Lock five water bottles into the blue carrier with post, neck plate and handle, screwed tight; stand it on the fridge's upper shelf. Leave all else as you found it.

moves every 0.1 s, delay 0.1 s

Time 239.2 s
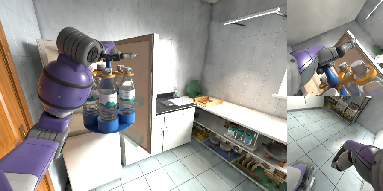C518 R566722222472596500570520569000t515539623i517551625m507544568r490541561e558610161 L470507379503564577495577436005t607450564i519467571m504394625r492473562e430560322 E532517

B507508503
B507508504
Rt501504499 B507508504
B507508503
B507508503
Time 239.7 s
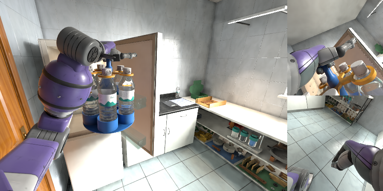C518 R566721222472596500570520569000t515539624i517551625m507544568r490541561e558610161 L470507379503564577495577436005t607450564i519467571m504394625r491473562e431560322 E532517

B507508503
B506507503
B506507503
B506507503
B506507503
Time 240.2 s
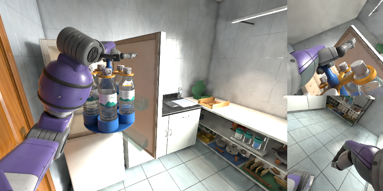C517 R566722222472596500570520569000t515539624i517551625m507544568r490541561e558610161 L470507379503564577495577436005t607450564i519467571m504394625r491473562e431560321 E532517

B505506503
B504505503
B504505502
B504504501
Rt500503499 B503503501
